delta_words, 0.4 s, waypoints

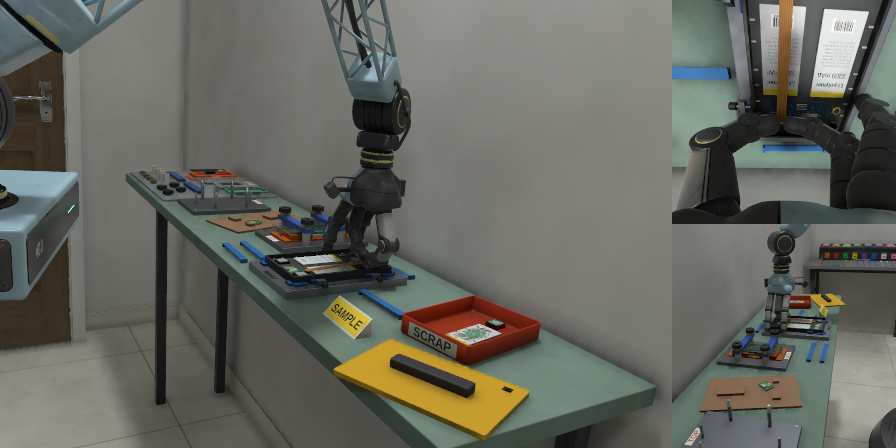R 82 325 1079, -1 100 2, -48 -2 88, 3, tips 0 -17 159, 30 99 174, 0 10 160, -30 98 175. Camera 360, 2 23 97, 100 -8 0

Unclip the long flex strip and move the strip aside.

R down 3 near 1 tipnear 1 open 4t500498500i500499501m500502500r500499501
